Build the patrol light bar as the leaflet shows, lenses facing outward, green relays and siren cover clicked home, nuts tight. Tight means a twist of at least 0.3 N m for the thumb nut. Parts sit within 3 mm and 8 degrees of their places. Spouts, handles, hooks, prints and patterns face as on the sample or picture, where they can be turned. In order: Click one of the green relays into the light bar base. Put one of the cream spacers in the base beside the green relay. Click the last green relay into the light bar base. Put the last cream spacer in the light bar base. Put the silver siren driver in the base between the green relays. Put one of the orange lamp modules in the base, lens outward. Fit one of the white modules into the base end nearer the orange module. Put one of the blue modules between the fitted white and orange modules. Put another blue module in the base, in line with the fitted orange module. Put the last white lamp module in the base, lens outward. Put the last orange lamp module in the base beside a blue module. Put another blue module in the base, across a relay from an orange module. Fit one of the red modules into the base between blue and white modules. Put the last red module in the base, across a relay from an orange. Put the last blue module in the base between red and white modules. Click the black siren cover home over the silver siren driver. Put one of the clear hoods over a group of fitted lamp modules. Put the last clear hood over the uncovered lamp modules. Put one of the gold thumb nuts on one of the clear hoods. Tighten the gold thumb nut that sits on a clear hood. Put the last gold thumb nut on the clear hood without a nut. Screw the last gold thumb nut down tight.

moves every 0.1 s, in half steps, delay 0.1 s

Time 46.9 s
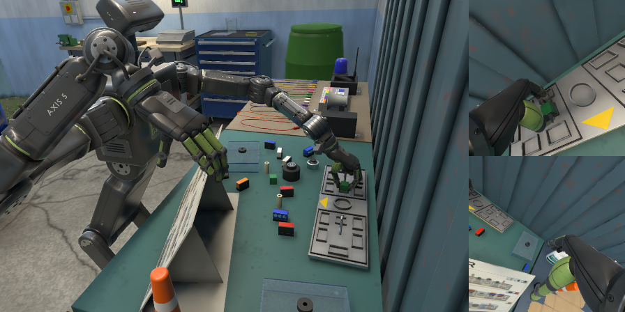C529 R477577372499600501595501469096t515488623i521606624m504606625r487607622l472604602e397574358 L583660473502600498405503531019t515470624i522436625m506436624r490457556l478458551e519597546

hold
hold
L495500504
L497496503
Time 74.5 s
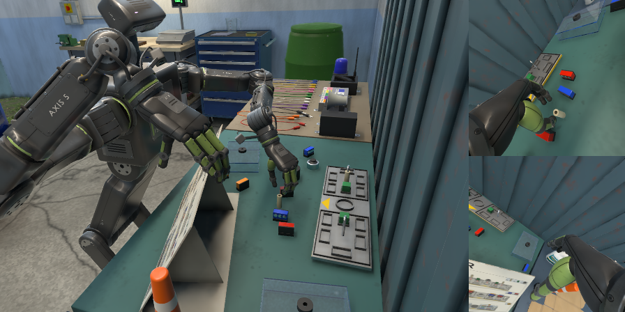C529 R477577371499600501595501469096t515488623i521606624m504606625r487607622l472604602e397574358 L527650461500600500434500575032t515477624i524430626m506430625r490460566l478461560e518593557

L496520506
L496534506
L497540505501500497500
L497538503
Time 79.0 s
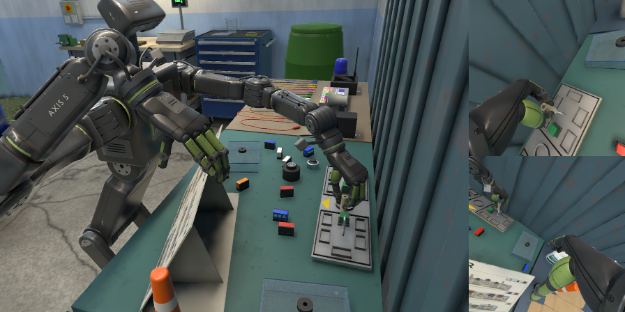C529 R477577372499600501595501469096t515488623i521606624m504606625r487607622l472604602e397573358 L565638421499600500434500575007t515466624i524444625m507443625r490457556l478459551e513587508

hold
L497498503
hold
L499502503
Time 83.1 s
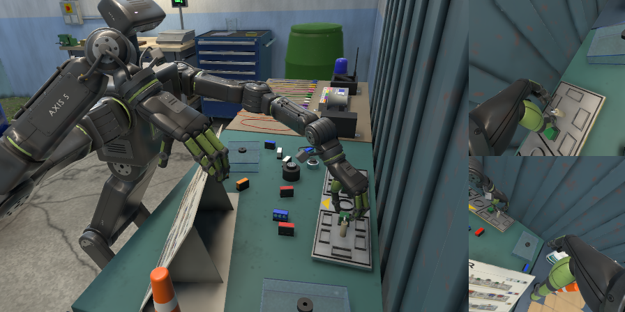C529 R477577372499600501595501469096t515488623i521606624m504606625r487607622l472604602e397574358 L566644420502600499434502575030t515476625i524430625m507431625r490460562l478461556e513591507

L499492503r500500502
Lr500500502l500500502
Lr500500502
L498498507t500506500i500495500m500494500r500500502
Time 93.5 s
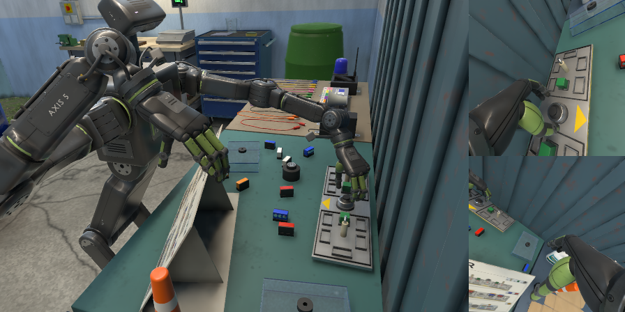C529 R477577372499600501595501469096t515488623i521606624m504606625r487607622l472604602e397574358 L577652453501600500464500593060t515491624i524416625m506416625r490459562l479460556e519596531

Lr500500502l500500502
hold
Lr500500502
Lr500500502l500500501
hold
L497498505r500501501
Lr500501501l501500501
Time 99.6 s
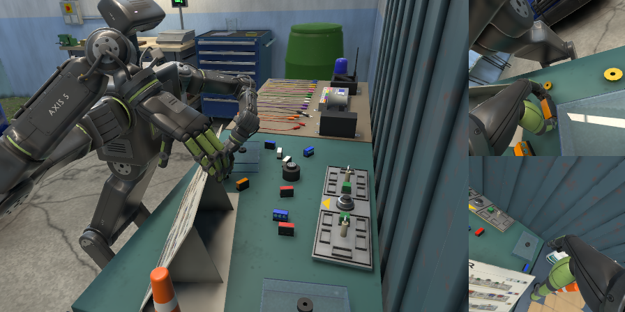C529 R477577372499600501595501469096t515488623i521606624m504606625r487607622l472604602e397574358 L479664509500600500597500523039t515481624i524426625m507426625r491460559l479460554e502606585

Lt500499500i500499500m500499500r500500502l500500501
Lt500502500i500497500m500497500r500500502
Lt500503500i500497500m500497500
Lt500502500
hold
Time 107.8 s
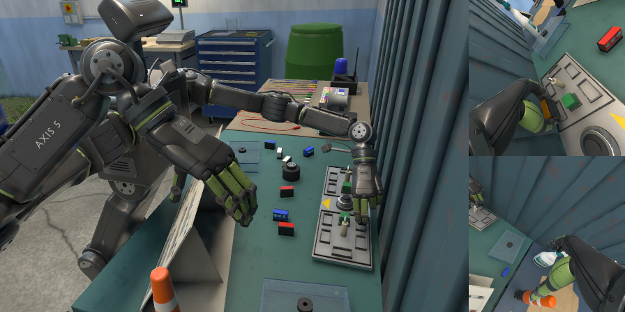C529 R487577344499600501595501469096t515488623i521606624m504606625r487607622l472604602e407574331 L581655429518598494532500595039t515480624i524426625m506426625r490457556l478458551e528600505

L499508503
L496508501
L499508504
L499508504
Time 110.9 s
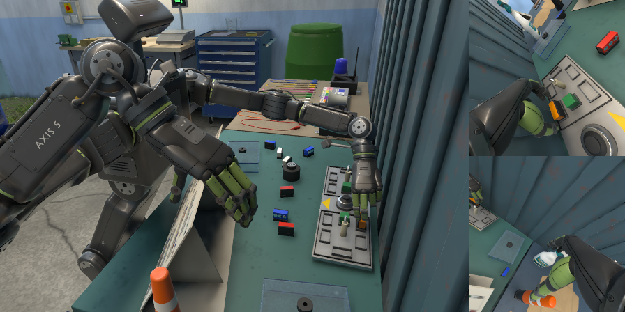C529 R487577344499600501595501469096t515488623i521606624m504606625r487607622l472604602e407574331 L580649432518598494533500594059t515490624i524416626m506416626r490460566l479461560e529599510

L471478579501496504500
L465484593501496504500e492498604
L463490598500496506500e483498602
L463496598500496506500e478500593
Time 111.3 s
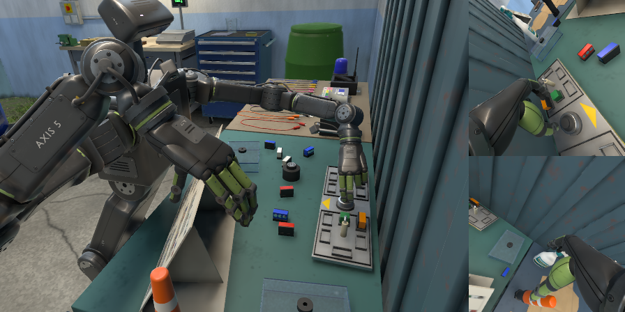C529 R487577345499600501595501469096t515488623i521606624m504606625r487607622l472604602e407574331 L573646451516599495530500595059t515491624i524416626m506416626r490460566l479461560e527598532

L464498596502496506500
L462500597502498506500
L463500598502498506500
L465498598501496504500
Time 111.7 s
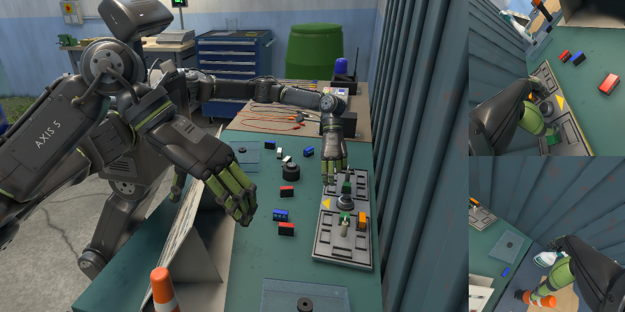C529 R486577345499600501595501469096t515488623i521606624m504606625r487607622l472604602e406574331 L565646472512599496527500596059t515491624i524416626m506416626r490460566l479461560e519598552

L465498598501496504500
L462500597502496506500
L464500596502496506500e448478565
L464498596500496506500
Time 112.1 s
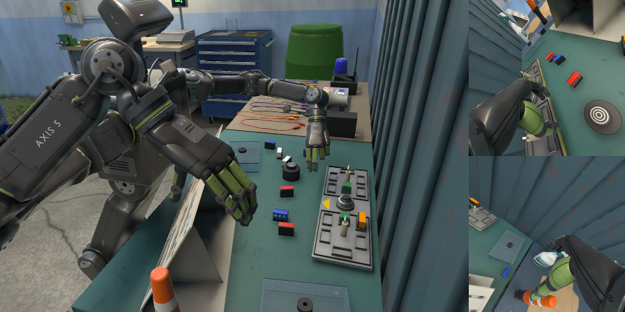C529 R487577345499600501595501469096t515488623i521606624m504606625r487607622l472604602e407574331 L557646494509600498524500597059t515491624i524416626m506416626r490460566l479461560e507595569

L465498598500496506500
L464500596502496506500
L464500596
L464500596501498504500
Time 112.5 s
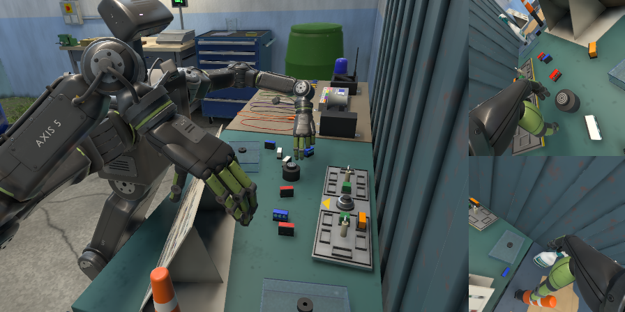C529 R487577345499600501595501469096t515488623i521606624m504606625r487607622l472604602e407573331 L549647515506600498521500598059t515491624i524416626m507416626r490460566l479461560e494589581

L464500596502496506500
L464504596502496506500
L465508593502496506500
L468516582
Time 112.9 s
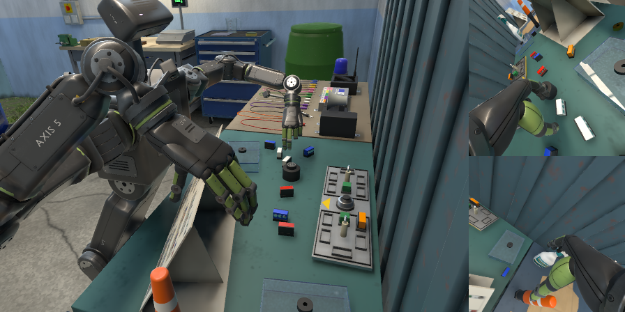C529 R487577345499600501595501469096t515488623i521606624m504606625r487607622l472604602e407573331 L542648536502600499518500598059t515491624i524416626m506416626r490460566l479461560e482582587

L475522565501498504500
L484524541
L492524520
L497514505500498500500
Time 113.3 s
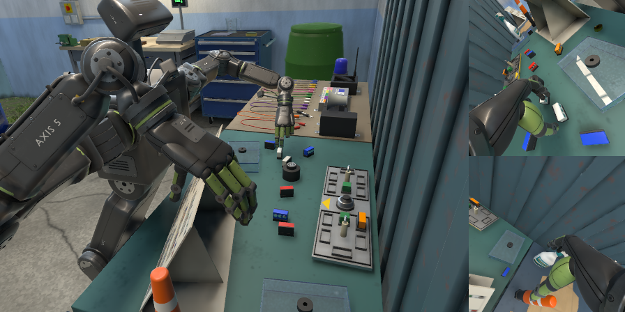C529 R486577345499600501595501469096t515488623i521606624m504606625r487607622l472604602e407573331 L538653547500600500517500598059t515491624i524416626m506416626r490460566l479461560e478580589

hold
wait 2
L498498501
hold
L498502501500502500500
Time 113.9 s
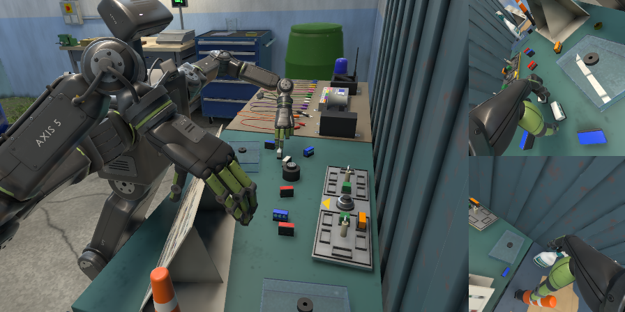C529 R487577345499600501595501469096t515488623i521606624m504606625r487607622l472604602e407573331 L538654547500600499517500599059t515491624i524416626m506416626r490460566l479461560e478580589

L497510499
L497522497500502500500
L497532497502504499500
L497534499
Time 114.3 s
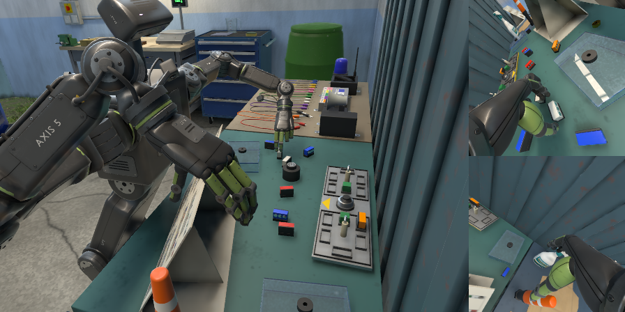C529 R487577345499600501595501469096t515488623i521606624m504606625r487607622l472604602e407573331 L537659546500600500519500598059t515491624i524416626m506416626r490460566l479461560e480581588

L497528499
L497522499
L498514501
L498508501
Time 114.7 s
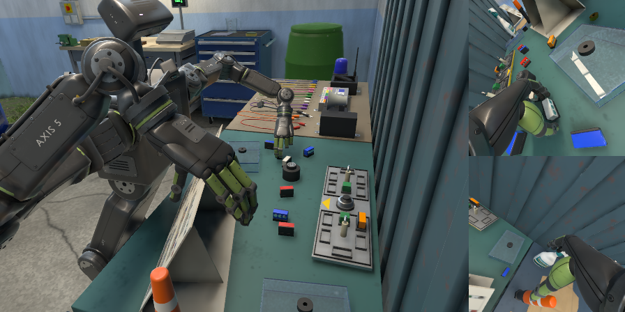C529 R487577345499600501595501469096t515488623i521606624m504606625r487607622l472604602e407573331 L537664546500600500519500598059t515491624i524416626m506416626r490460566l479461560e481583588

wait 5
L499498498
hold
hold
hold
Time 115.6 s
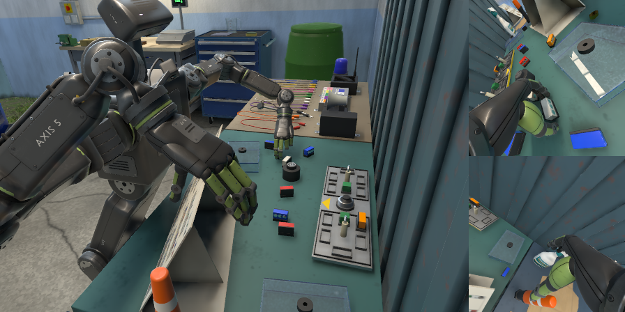C529 R487577345499600501595501469096t515488623i521606624m504606625r487607622l472604602e407573331 L537665546500600500519500598059t515491624i524416626m506416626r490460566l479461560e481583588

Lt500488500i500511500m500512500
hold
Lt500489500i500511500m500507500
Lt500501500m500502500
Lt501494499i499504499m500505498r500500499l500500499
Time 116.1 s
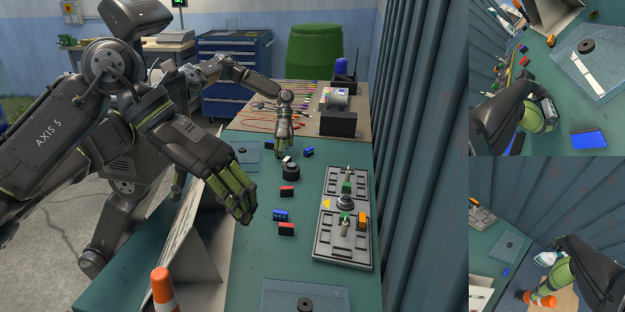C529 R487577345499600501595501469096t515488623i521606624m504606625r487607622l472604602e407573331 L537665546500600500519500598041t514482625i524426626m507425626r490460566l479461560e481583588

Lt502485497i499507498m499509497r500500497l500500497
Lt502477495i499509498m499510497
Lr500500497l501500497
Lt502478495i499511498m500511497r500500497l501499497
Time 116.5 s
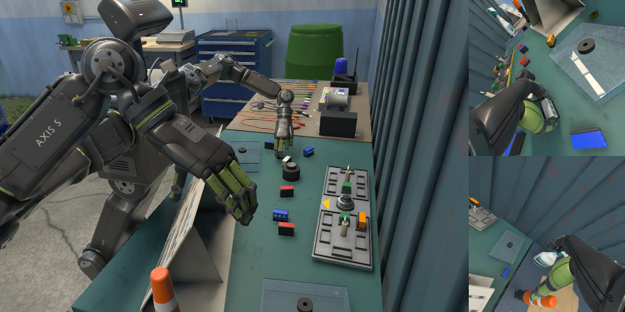C529 R487577345499600501595501469096t515488623i521606624m504606625r487607622l472604602e407573331 L537665546500600500519500598039t515481624i524427625m506427625r490460563l479461557e481583588

hold
Lr500500497l500500498
Lt501478495r500500497l500500498
hold
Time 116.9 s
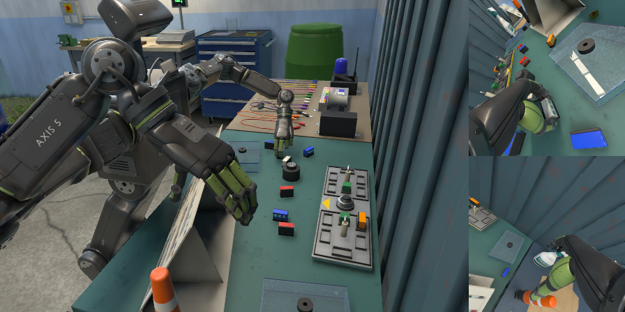C529 R487577345499600501595501469096t515488623i521606624m504606625r487607622l472604602e407573331 L537665546500600500519500598039t515481624i524427625m506427625r490460559l479460554e481583588

L499488498
L500470494r500499498l500499498
L502452480500494500500
L503440457500486500500
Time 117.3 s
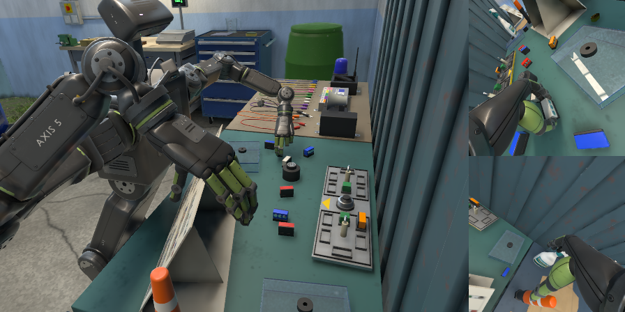C529 R487577345499600501595501469096t515488623i521606624m504606625r487607622l472604602e407573331 L538659544500600500517500598039t515481624i524427625m506427625r491459557l479459552e480582588

L506442435500482500500r499499499l500499499
L511454418500478500500
L514468407498474501500
L515478403498472501500r500498499
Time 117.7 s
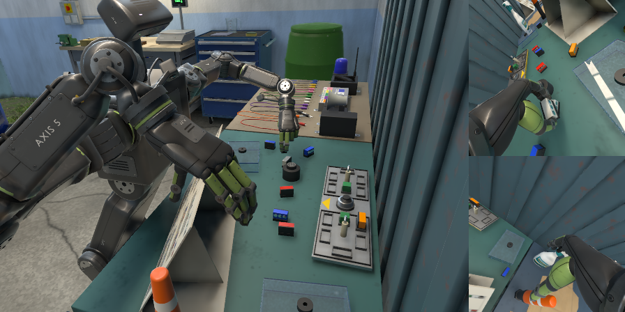C529 R486577345499600501595501469096t515488623i521606624m504606625r487607622l472604602e407573331 L540649527500600500501500600039t514481624i524427625m506427625r490458556l478458551e482582588

L514484401500470500500
L514486401500470500500
L514488401498472501500e545522477
L514488401498472501500
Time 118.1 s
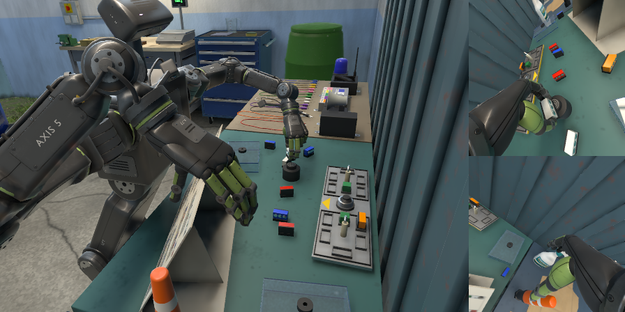C529 R487577345499600501595501469096t515488623i521606624m504606625r487607622l472604602e407574331 L544647505500600500479500598039t514481624i524427625m506427625r490457555l478458551e491588583

L514488401500470500500
L512488401500470500500
L515488403500470500500
L515488403498470501500
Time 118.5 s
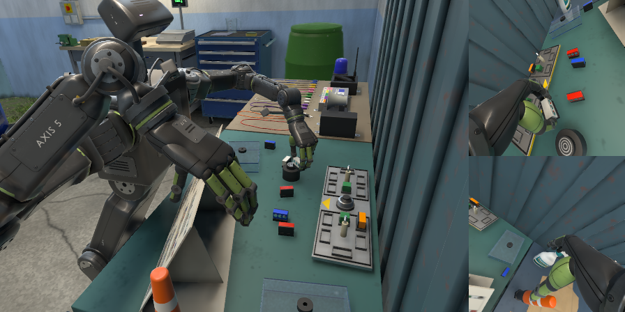C529 R487577345499600501595501469096t515488623i521606624m504606625r487607622l472604602e407574331 L548644482499600501458499591039t514481624i524427625m506427625r490457555l478458551e504594572

L515488403497470499500
L513488403499470498500
L513488403500470500500
L515488403500472500500
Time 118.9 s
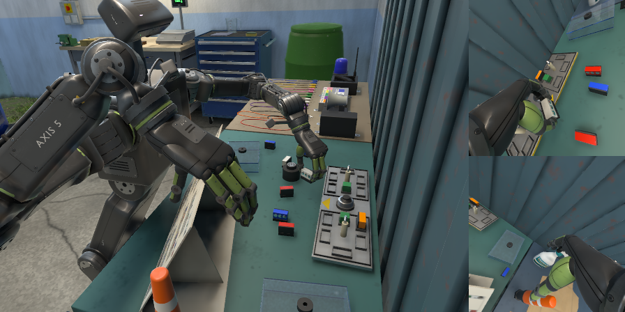C529 R487577345499600501595501469096t515488623i521606624m504606625r487607622l472604602e407574331 L551642460499600500439500579039t514481624i524427625m506427625r490457555l478458551e518599554

L515488403500472500500e549506398
L515488403499470498500
L515488403499470498500
L513490403500472500500
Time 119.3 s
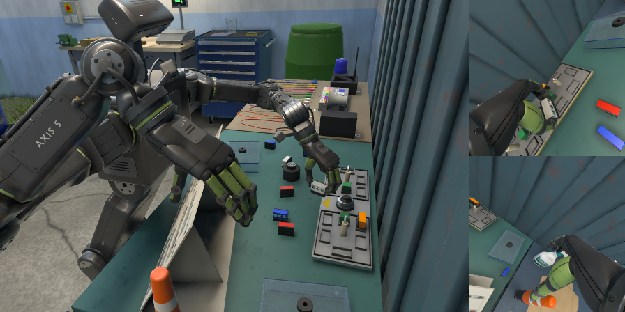C529 R487577344499600501595501469096t515488623i521606624m504606625r487607622l472604602e407574331 L555640438500600500423500564039t514481624i524427625m506427625r490457555l478458551e527601530

L513492405500472500500
L515498405497472499500
L516510406497472499500
L513526412500474500500
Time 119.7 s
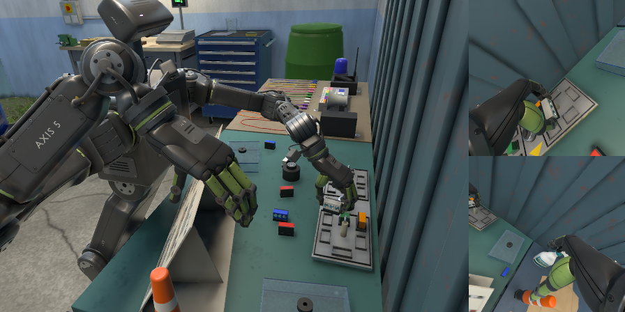C529 R487577344499600501595501469096t515488623i521606624m504606625r487607622l472604602e407574331 L558640416499600500411499546039t514481624i524427625m506427625r490457555l478458551e528601505

L510542427500478500500e478508408
L506554454499486498500e480514437
L505552477499492498500e483520466
L503542495e488518483
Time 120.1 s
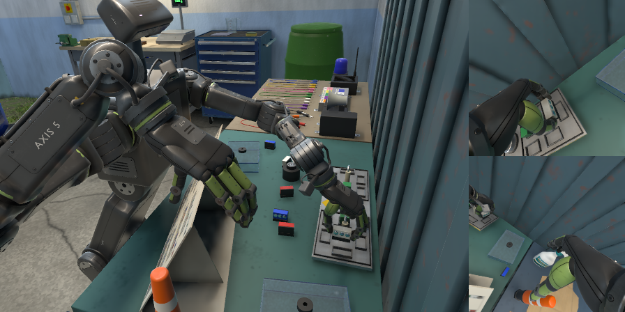C529 R486577344499600501595501469096t515488623i521606624m504606625r487607622l472604602e407574331 L560651404499600501406499535039t514481624i524427625m506427625r490457555l478458551e524604490

L500524500
L499508503
hold
hold
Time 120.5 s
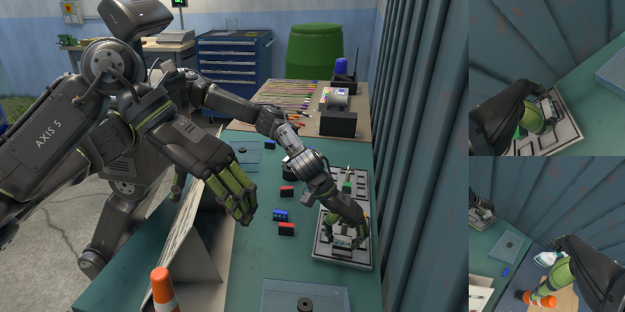C529 R487577345499600501595501469096t515488623i521606624m504606625r487607622l472604602e407573331 L560655403500600500406500535039t514481624i524427625m506427625r490457555l478458551e523606489

hold
hold
hold
L500498506
hold
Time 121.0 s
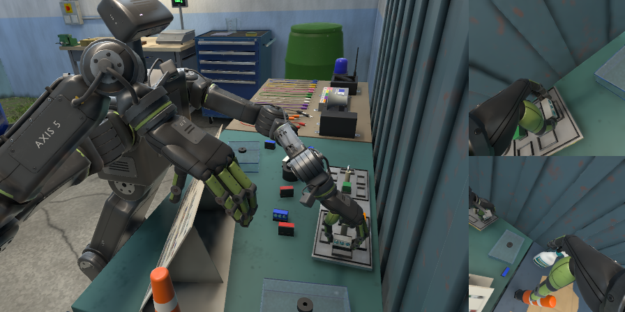C529 R487577344499600501595501469096t515488623i521606624m504606625r487607622l472604602e407573331 L560655404500600500406500535039t514481624i524427625m506427625r490457555l478458551e523606490

hold
hold
L500502500500498500500
L502508499
L500514500
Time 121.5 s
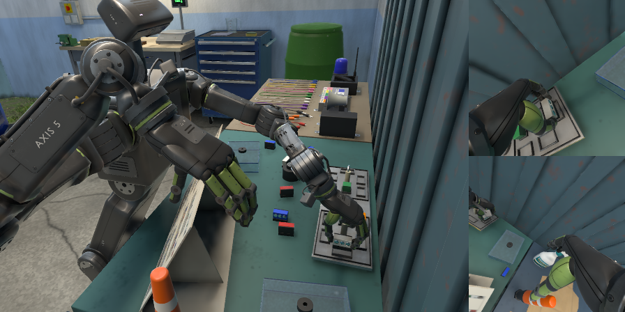C529 R486577345499600501595501469096t515488623i521606624m504606625r487607622l472604602e407573331 L560655403500600500406499534039t514481624i524427625m506427625r490457555l478458551e523606489

L500514500
L500512500
L499510503
L497506503
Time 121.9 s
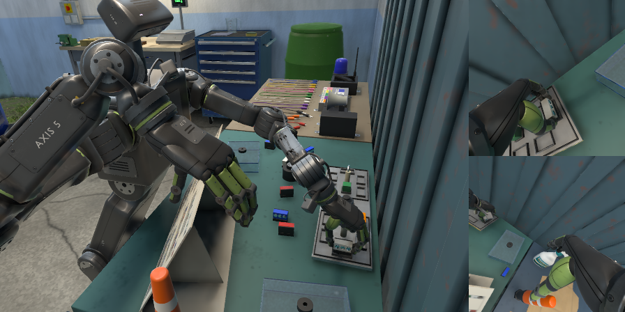C529 R487577344499600501595501469096t515488623i521606624m504606625r487607622l472604602e407573331 L561659403500600500406499534039t514481624i524427625m506427625r490457555l478458551e522608488

L499502503
L499500503
hold
hold
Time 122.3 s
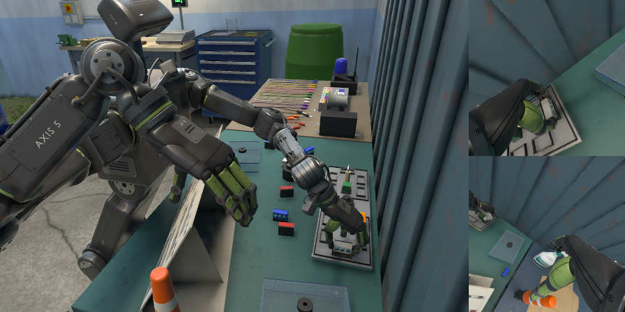C529 R486577345499600501595501469096t515488623i521606624m504606625r487607622l472604602e407573331 L561660403500600500406500534039t514481624i524427625m506427625r490457555l478458551e522608488

Lt501489498i499506499m500505499
L499496503t499500500i500501500m500501500
L499492503t500502500i500498500m500498500
L497488503t500504500i500496500m500496500
L497476503t500508500i500490500m500490500r500501502l500501501
L499468503t501507500r500502506l501502505
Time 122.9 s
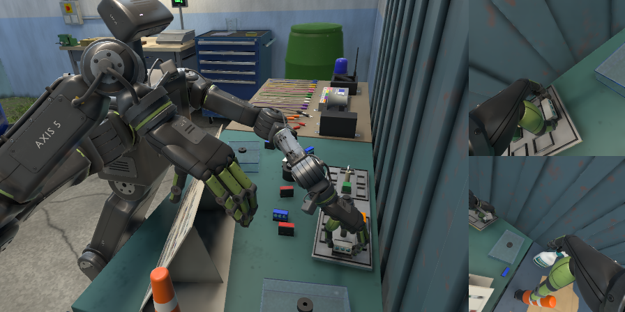C529 R487577344499600501595501469096t515488623i521606624m504606625r487607622l472604602e407573331 L560658403500600500406499534046t514485624i524424626m506424625r490457555l478458551e522607489

L499470503t501504500i500495500m500495500r500501504l500501504
L499476503r500503504l501502504
L499486503r500501505l500501504
Lr500501505l501501504
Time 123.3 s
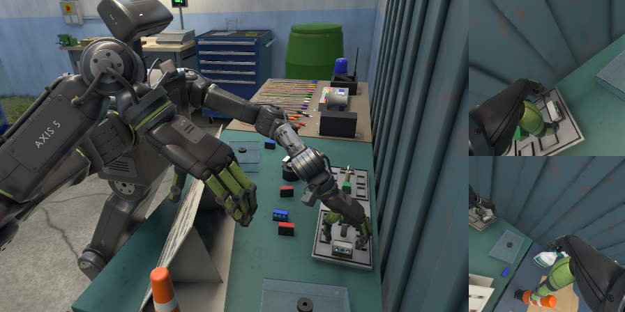C529 R486577345499600501595501469096t515488623i521606624m504606625r487607622l472604602e407573331 L561653403500600500406500534058t515490624i524417626m506417626r490460561l478461555e523605489

Ll500499503
Lr500500502l500500502
L499494503t500494500i500506500m500505500l500500501
L499480509t500489500i500510500
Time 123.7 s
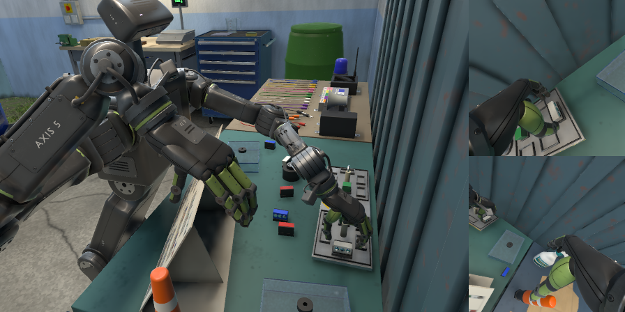C529 R487577344499600501595501469096t515488623i521606624m504606625r487607622l472604602e407573331 L561653403500600500406499534058t515490624i524417626m506417626r490460566l478461559e523605489

L500464519t500495500i500505500m500505500
L500458544499504498500t500496500i500505500m500505500e519482546
L500458571500508500500t500501500i500501500m500501500
L503468594500510500500t500495499i500504499m500503499r500500499l501500499
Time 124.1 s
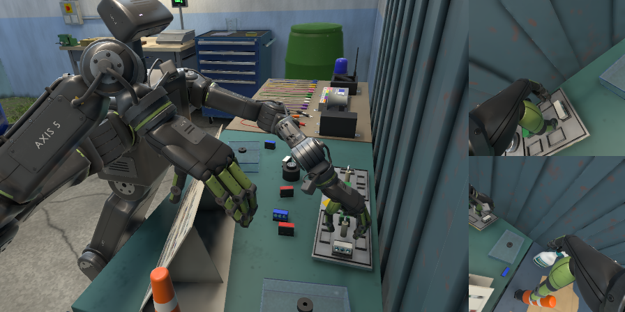C529 R486577344499600501595501469096t515488623i521606624m504606625r487607622l472604602e407574331 L561646410501600500407500536043t515482624i524425626m506424626r490460566l478461560e527602499

L504480602498510501500t500497500i500501500m500503500r499500500l501500500
L502494604500510500500t500494499i500504499m500504499r500500499
L502500602501510502500t500501500i500499500m500500501r500500501e497496602
L504500602501510502500t500501500i500499500m500501500
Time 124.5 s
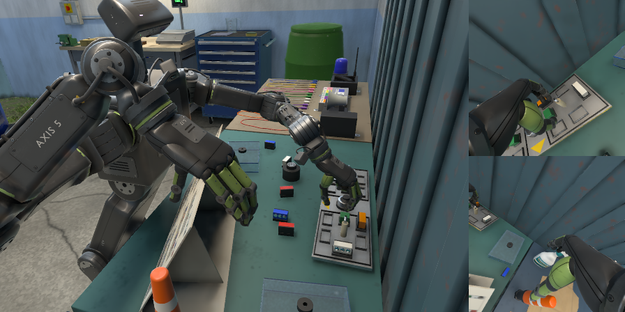C529 R487577345499600501595501469096t515488623i521606624m504606625r487607622l472604602e407574331 L562643431501600500410501543035t515478624i524428625m506427625r490460565l479461559e528602522

L504500604500510500500
L504502604500510500500m500501500
L503502604500512500500
L504500602500512500500
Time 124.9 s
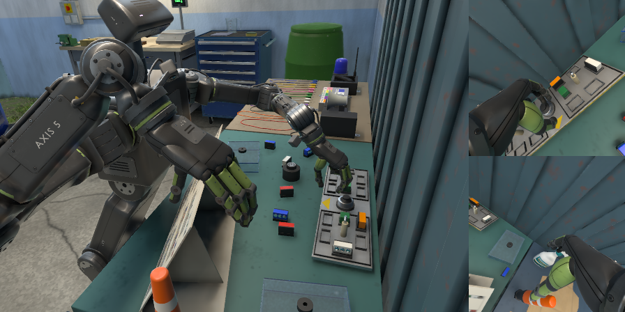C529 R486577345499600501595501469096t515488623i521606624m504606625r487607622l472604602e407574331 L563643454500600500413500550037t515479624i524427625m506427625r490460566l479461560e522601545

L504502604500510500500e458478590
L504502602500510500500
L502502602500510500500
L502502602501510502500
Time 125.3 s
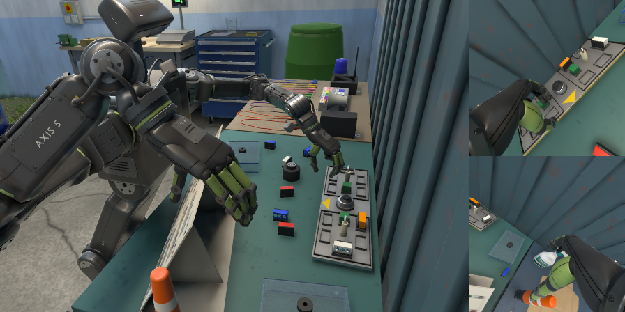C529 R487577345499600501595501469096t515488623i521606624m504606625r487607622l472604602e407574331 L564644476501600499418501557037t515480624i524427625m506427625r490460566l479461560e511597564

L504502604500510500500
L504502604500510500500
L504502602500510500500
L504500602500510500500
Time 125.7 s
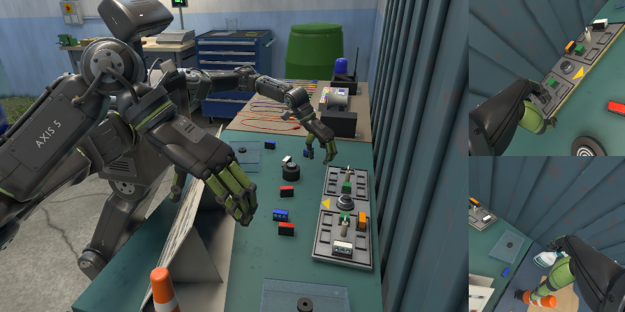C529 R487577345499600501595501469096t515488623i521606624m504606625r487607622l472604602e407574331 L565645499500600500423500563037t515480624i524427625m506427625r490460566l479461560e498591577

L504502602500512500500
L504502602500512500500
L504504602502510499500
L503506600502510499500
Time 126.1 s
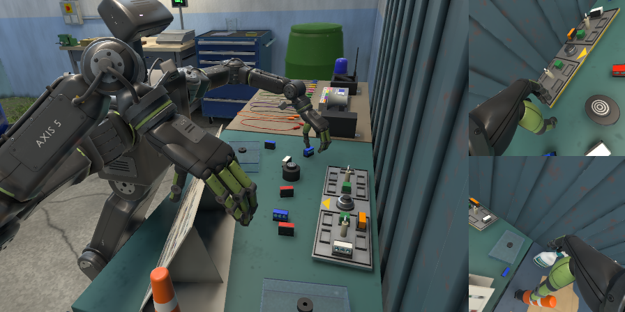C529 R487577345499600501595501469096t515488623i521606624m504606625r487607622l472604602e407574331 L566646522500600499428501569037t515480624i524427625m506427625r490460566l479461560e488586584

L503512598500510500500
L502518583500510500500
L501522567500508500500
L501524542500506500500
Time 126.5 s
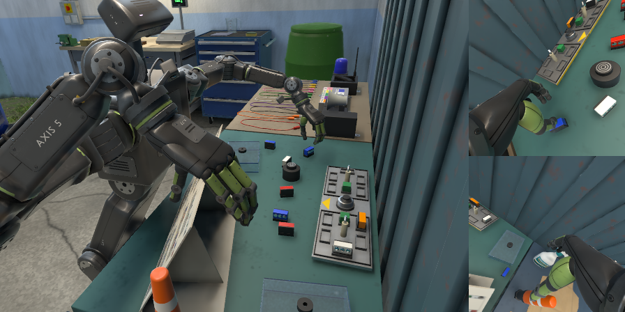C529 R487577345499600501595501469096t515488623i521606624m504606625r487607622l472604602e407574331 L567649542500600499433500574037t515480624i524427625m506427625r490460566l479461560e484584587

L500522521
L498514507
hold
hold
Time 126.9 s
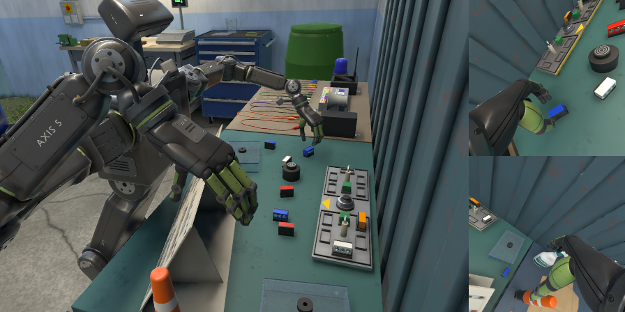C529 R487577345499600501595501469096t515488623i521606624m504606625r487607622l472604602e407574331 L568654547500600499434501575037t515480624i524427625m506427625r490460566l479461560e484585586

hold
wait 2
L497498497
hold
L497498499
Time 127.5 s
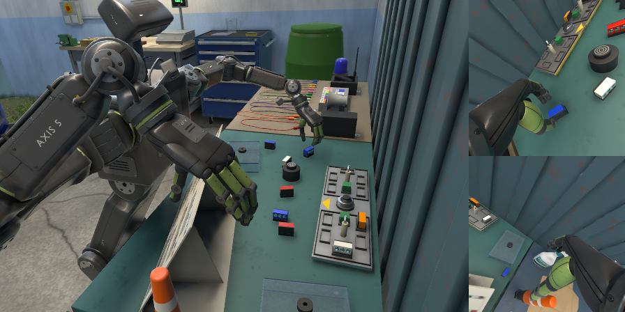C529 R487577345499600501595501469096t515488623i521606624m504606625r487607622l472604602e407574331 L567654546500600499434500575037t515480624i524427625m506427625r490460566l479461560e484585586

hold
hold
L498506501500502500500
L498518501
L498528501502502499500
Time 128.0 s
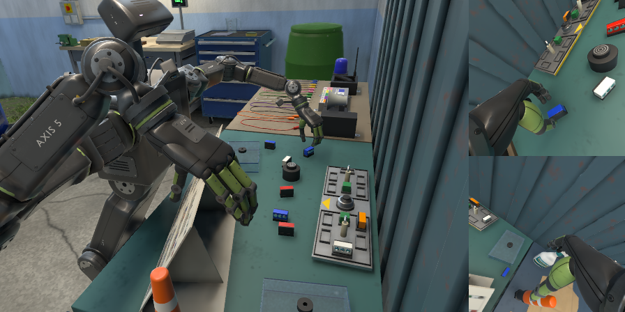C529 R487577345499600501595501469096t515488623i521606624m504606625r487607622l472604602e407574331 L567656546500600499435500576037t515480624i524427625m506427625r490460566l479461560e485585586

L498534501502502499500
L499532503
L498526501
L498518501
